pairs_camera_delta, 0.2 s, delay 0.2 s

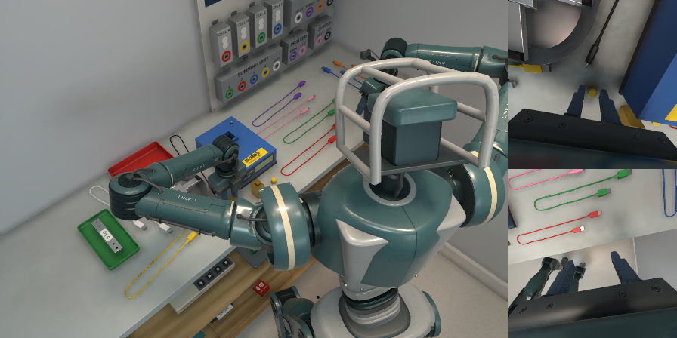R 354 -201 1247, -11 53 84, 73 -53 43, 67. L -74 84 1223, 2 66 76, 73 -52 44, 27. Base. Camera 1003, -2 -65 -76

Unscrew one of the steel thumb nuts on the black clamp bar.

R: position x=-100 y=+25 z=+5 rotation rx=+6.1 ry=-4.7 rz=+3.9 | L: position x=-24 y=-25 z=-39 rotation rx=+1.0 ry=+25.3 rz=+29.3 | base forward=+0 left=+0 turn_left=+0.0
